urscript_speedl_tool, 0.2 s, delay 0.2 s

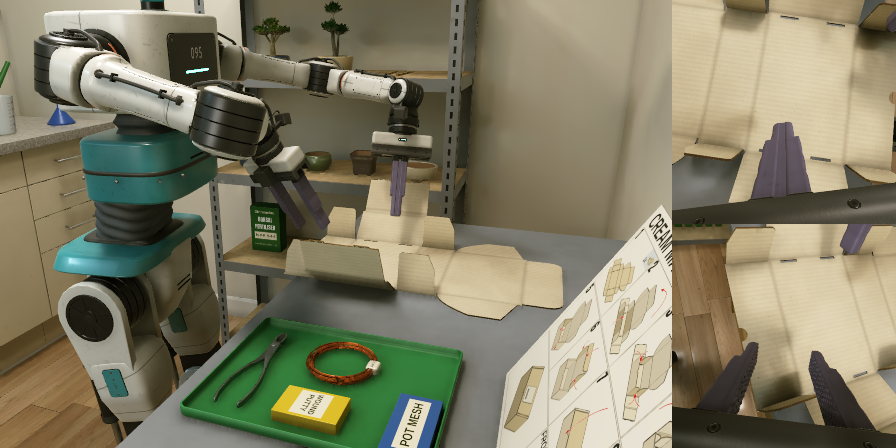R -54 360 1087, 44 87 20, 72 -22 -66, 60. L 127 364 1168, -10 92 -38, -99 -8 7, 0. Base. Camera 454, 0 32 95, 100 1 0

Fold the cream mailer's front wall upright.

speedl(in_tool([0.083, -0.107, 0.128, -0.05, 0.23, -0.65]), a=5) # right
rq_move(136) # right
speedl(in_tool([0.018, -0.017, 0.119, -0.08, 0.12, 0.60]), a=5) # left
rq_move(255) # left
set_base([0.000, 0.000, 0.00])
